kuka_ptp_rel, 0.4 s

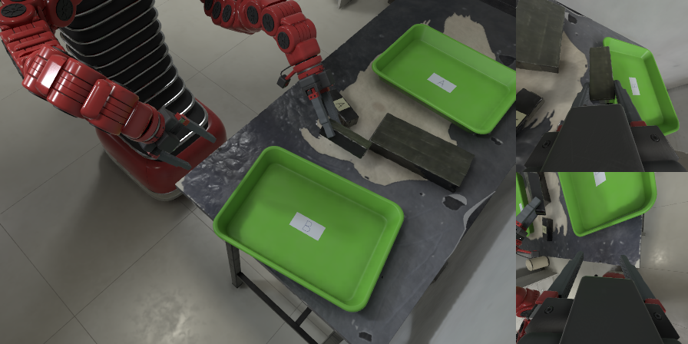R joints 71 32 -29 8 39 -37 17, 664 -255 162, 23 48 -85, -14 -85 -52, 70. L joints 25 18 -30 16 -28 -25 25, 825 30 113, 77 -23 -60, 12 -87 48, 44. Torso joints 499. Camera 1082 -523 870, -35 39 -85, 73 68 1

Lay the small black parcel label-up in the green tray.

R: PTP_REL {A1 4.87, A2 -4.95, A3 -5.23, A4 1.47, A5 -3.30, A6 2.72, A7 5.13}
L: PTP_REL {A1 2.16, A2 -2.16, A3 -0.29, A4 2.62, A5 12.97, A6 -0.99, A7 -0.46}
L: GRIP(39.7)
